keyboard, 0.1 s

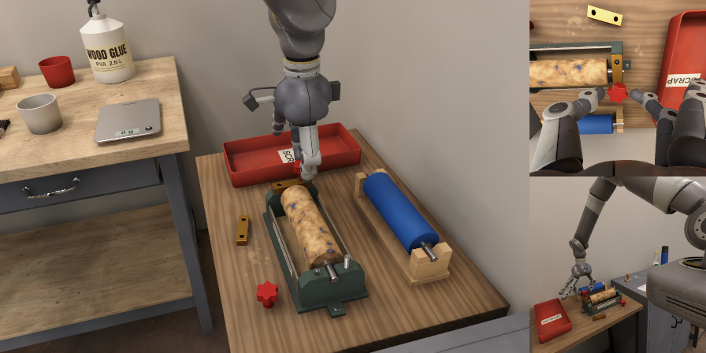R 44 438 653, 0 100 0, -15 0 99, 44, tips 0 -35 176, 30 118 163, 0 32 178, -30 124 158. Base. Camera 564, -4 58 81, 100 7 0

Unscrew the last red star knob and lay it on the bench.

> e13 index 0 1 -1 ring 0 1 0
